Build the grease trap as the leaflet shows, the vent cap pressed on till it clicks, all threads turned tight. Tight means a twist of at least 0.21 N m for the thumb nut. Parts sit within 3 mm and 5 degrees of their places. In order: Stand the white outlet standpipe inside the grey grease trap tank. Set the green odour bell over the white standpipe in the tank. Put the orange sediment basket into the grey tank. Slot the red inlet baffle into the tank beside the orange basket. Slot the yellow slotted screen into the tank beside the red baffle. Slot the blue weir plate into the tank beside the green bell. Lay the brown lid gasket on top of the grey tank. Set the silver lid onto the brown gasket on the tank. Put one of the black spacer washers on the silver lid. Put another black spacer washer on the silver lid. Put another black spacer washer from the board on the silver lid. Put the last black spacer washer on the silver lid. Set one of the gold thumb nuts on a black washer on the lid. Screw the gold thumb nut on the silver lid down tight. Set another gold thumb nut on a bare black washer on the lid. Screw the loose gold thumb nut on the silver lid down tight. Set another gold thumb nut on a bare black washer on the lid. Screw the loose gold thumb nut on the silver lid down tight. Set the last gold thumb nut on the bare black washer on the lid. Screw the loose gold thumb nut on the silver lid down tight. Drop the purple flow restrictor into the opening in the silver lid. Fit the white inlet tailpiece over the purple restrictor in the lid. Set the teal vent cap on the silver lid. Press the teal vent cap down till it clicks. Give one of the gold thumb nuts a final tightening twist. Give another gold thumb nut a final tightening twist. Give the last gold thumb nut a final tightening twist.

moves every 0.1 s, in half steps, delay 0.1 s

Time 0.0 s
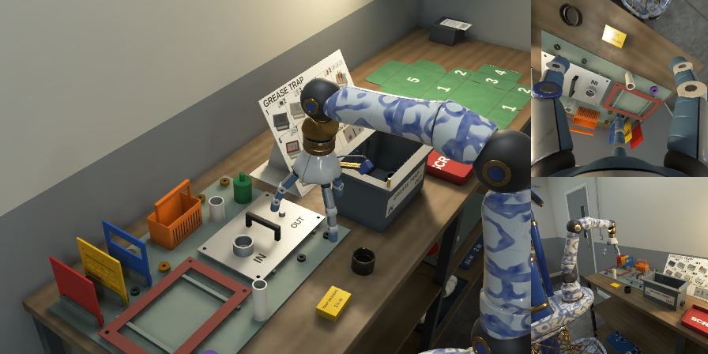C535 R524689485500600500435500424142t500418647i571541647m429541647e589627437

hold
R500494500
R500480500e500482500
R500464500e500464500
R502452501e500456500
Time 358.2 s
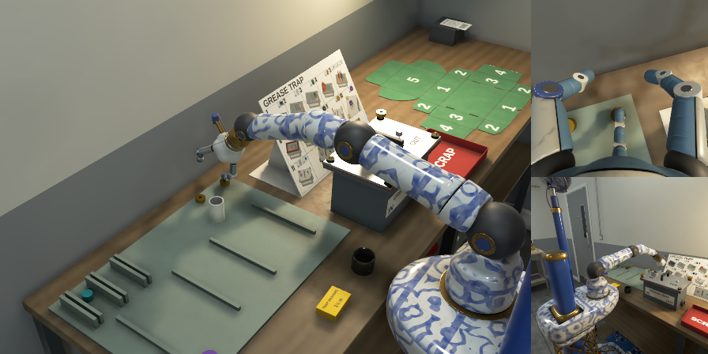C535 R464745611461577551592532522080t500452647i541524646m459524647e548676528

R500508500
R500508500
R500508500
R500498500m498501500
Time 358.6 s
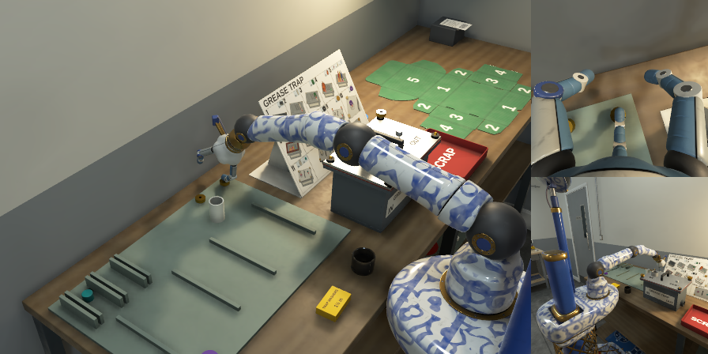C535 R464747611461577551592532522078t500452647i541524646m461523646e548677528

Rm496502500
hold
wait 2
Rm498500501
R500502500
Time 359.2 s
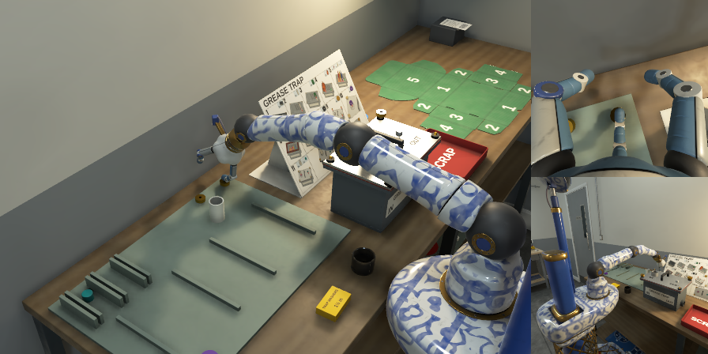C535 R464746611461577551592532522080t500452647i541524646m459524646e548677528

R500506500
R497506500
Rm497502500
R501504492m495502500
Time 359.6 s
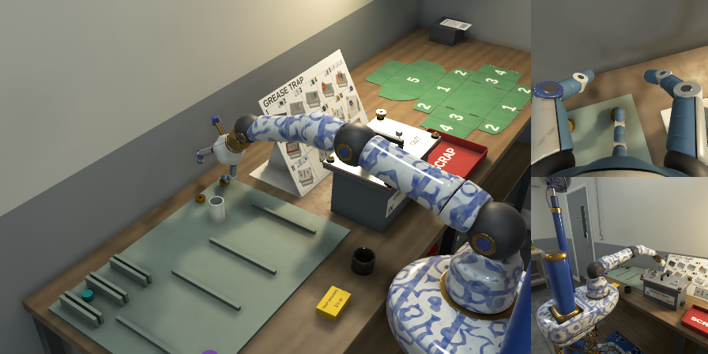C535 R464747611461577551592532522078t500452647i541524646m461523647e548678528

R507504475501500502500
R514504461m493502501
R517502454m492503501
R518502453m491504501
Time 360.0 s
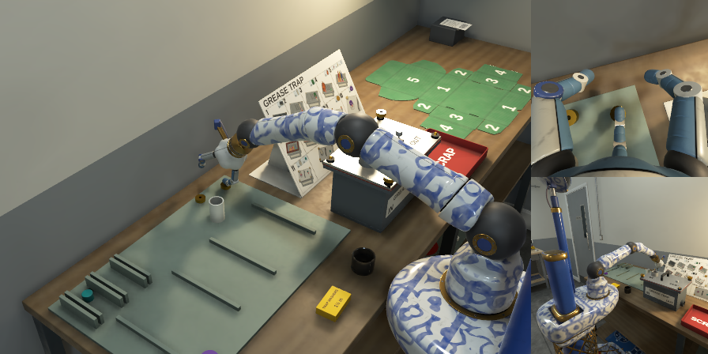C535 R465747605461576551592532523077t500452647i541524646m462522646e548670525

R518504453m491504501
R518504453m490505501
R518504453
R518504453m489506500
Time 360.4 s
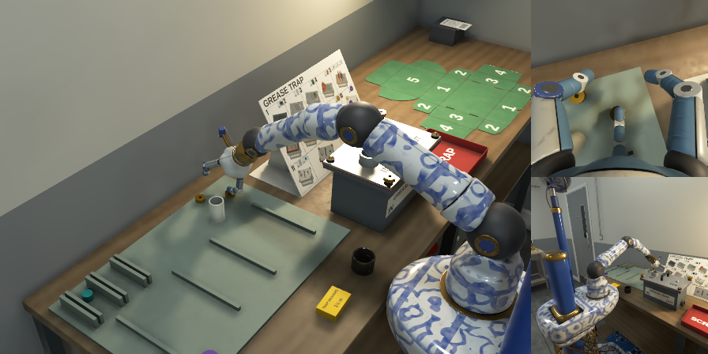C535 R469747595460576552592532523077t500452647i541524646m462522647e547659518

R519504450m488506500
R517504451m487506500
R518504453m487506500
R518506453m487506500
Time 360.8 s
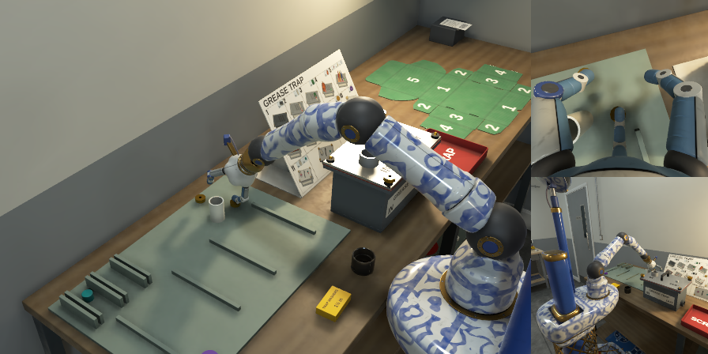C535 R473746585460576551592532523078t500452647i541524646m461523646e546651509

R518506456
R514504461m486507500
R511504470
R509504481m486507500
